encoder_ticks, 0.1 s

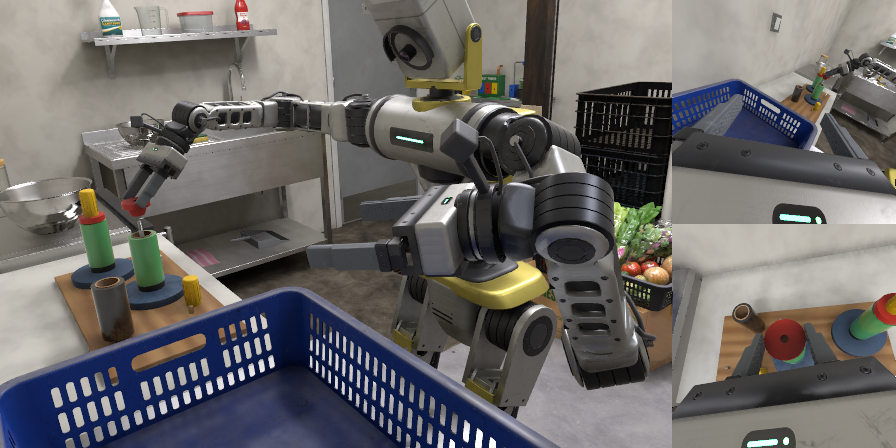R joints 88 84 -81 107 -99 52 15, 518 -390 232, 71 14 -69, 20 -98 0, 55. L joints 25 40 28 106 -75 89 -32, 440 308 334, 51 -84 -16, -85 -53 5, 110. Torso joints 439. Base. Camera 709 745 522, -48 -82 -33, -85 52 -6
3049,3003,1124,3270,920,2635,2223,55,2329,2501,2362,3250,1200,3060,1682,110,439,0,0,2048

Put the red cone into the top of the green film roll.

3046,3004,1122,3270,918,2630,2224,49,2329,2502,2362,3250,1200,3060,1682,110,439,0,0,2048
